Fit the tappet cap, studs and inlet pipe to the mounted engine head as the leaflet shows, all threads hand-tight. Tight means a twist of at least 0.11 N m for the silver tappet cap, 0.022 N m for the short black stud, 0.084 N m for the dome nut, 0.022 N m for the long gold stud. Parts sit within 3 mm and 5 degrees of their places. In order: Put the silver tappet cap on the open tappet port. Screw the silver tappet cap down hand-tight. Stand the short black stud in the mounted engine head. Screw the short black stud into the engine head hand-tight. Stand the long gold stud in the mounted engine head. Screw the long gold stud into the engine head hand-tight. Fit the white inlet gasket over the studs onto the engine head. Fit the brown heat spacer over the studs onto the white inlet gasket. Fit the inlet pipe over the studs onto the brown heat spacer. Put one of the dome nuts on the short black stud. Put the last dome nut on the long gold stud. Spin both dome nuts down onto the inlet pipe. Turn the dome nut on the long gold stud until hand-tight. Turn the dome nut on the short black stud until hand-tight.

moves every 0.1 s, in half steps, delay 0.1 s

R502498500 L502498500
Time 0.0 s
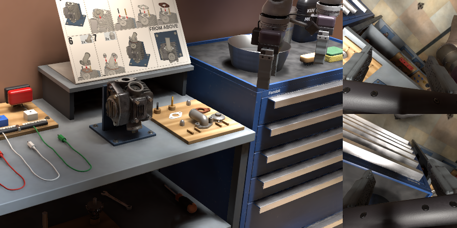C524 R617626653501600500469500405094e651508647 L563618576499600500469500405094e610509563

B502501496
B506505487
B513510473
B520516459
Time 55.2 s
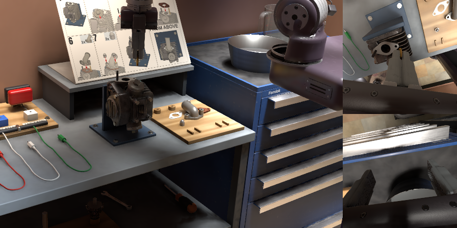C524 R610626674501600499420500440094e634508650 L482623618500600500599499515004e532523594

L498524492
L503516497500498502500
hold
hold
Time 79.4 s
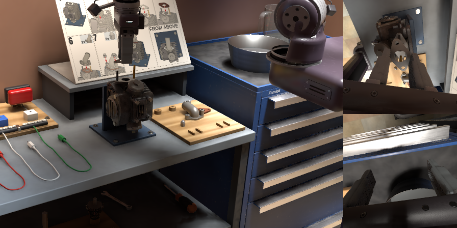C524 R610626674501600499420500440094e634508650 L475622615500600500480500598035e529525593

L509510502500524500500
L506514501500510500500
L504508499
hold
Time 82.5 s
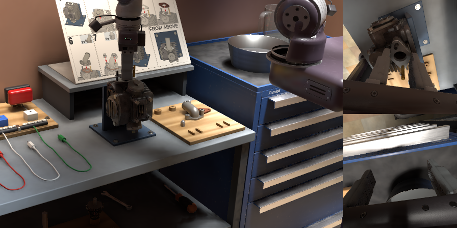C524 R610626674501600499420500440094e634508650 L476634615500600499489501599035e525531595

hold
hold
L504502499500500500510
L504502499500500500505
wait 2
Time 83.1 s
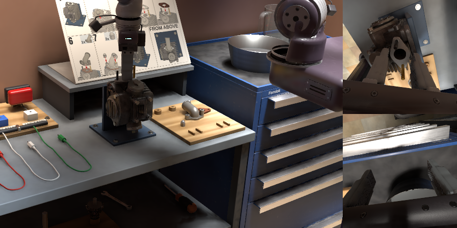C524 R610626674501600499420500440094e634508650 L476634615500600499489501599040e525531595

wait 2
L504484499
L504468499
L504452501
L513448505502498500500
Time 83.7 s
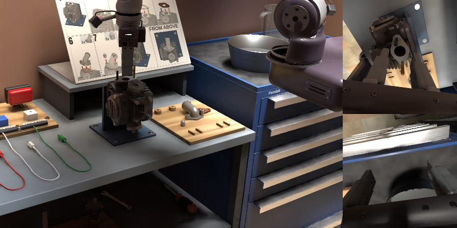C524 R610626674501600499420500440094e634508650 L477629615500600499489501599040e527528594

L534458523500494500500
L556474541500490500500
L579496558500484500500
L594510571500480500503
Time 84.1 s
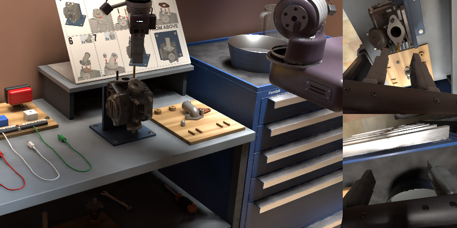C524 R610626674501600499420500440094e634508650 L487623623500600500482500598040e535523597

L600522574500476500500
L599530574500474500500
L598542570502472498500
L596550571502472498500
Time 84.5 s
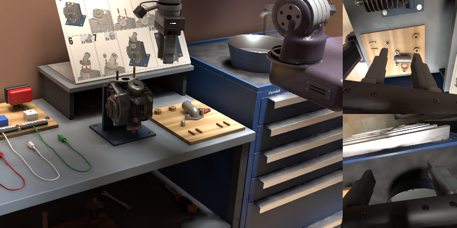C524 R610626674501600499420500440094e634508650 L507630639500600499465501593043e543523606

L591558570502472500500
L586564565502474500504
L579576558502476500500
L571586552502478500500
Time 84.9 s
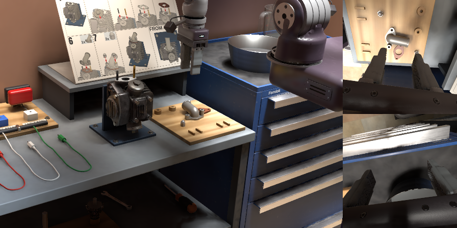C524 R610626674501600499420500440094e634508650 L525644652500600499448501585047e548531618

L551586534502484500500
L531578520502488500500
L514558509
L505536503502496500500
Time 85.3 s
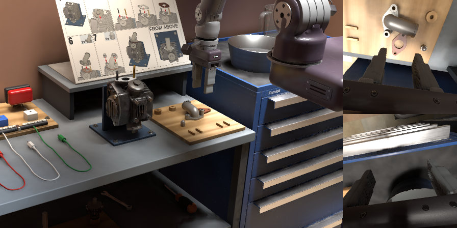C524 R610626674501600499420500440094e634508650 L532659658500600499440501580047e549542626

L502516500
hold
hold
hold
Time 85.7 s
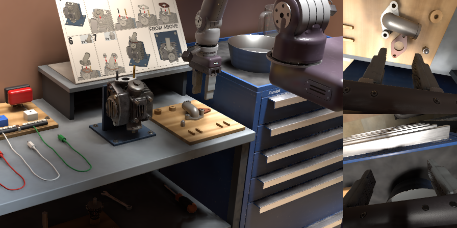C524 R610626674501600499420500440094e634508650 L532662658500600500439500580047e549544627

hold
hold
L500500498
hold
L500498498
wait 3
L503514495500498500500
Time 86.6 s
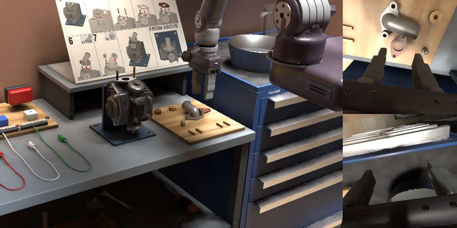C524 R610626674501600499420500440094e634508650 L532662658500600500439500580047e549544627

L505530493500496500500
L503546495500496500500
L500550498
L502542498
